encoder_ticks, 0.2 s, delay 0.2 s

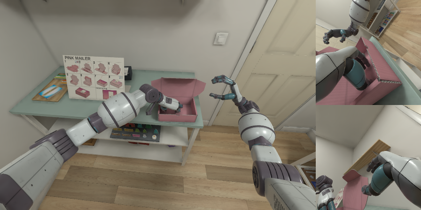R joints 54 21 -2 45 138 -84 -72, 808 -260 981, 11 99 -7, 44 2 90, 59, tips 21 19 153, 30 95 155, 6 102 154. L joints 60 28 -56 90 62 -51 -54, 749 -18 825, 42 -4 -91, -2 100 -5, 51, tips 21 -22 153, 30 -94 155, 6 -94 154. Torso joints 512. Base. Head 6 47. Camera 170 9 1484, 68 7 -73, 10 -99 0
2659,2282,2021,2563,3623,1088,1228,59,21,19,153,30,95,155,6,102,154,2736,2367,1417,3072,2753,1469,1433,51,21,-22,153,30,-94,155,6,-94,154,512,0,0,2048,2114,2582

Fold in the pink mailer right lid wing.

2591,2379,1918,2740,3545,1368,1563,54,21,20,153,30,95,155,6,97,155,2734,2363,1413,3056,2757,1472,1422,54,27,-20,153,31,-96,155,6,-94,154,511,0,0,2048,2114,2581
